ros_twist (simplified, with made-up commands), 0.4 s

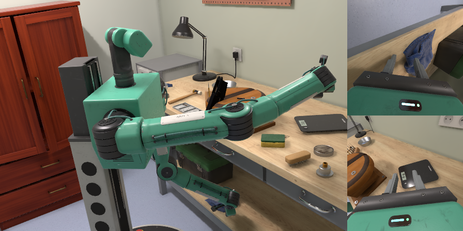R 763 207 1033, 4 86 -50, 100 -5 0, 40. L 362 410 287, -21 61 -76, -25 72 65, 48. Camera 521 -1220 1536, -22 90 -38, 98 19 -11

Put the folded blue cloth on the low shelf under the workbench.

right_twist: {linear: {x: 0.000, y: 0.000, z: 0.000}, angular: {x: 0.00, y: 0.00, z: 0.00}}
right_gripper: {position: 0.040}
left_twist: {linear: {x: -0.014, y: -0.012, z: 0.022}, angular: {x: -0.07, y: -0.02, z: -0.23}}
left_gripper: {position: 0.048}
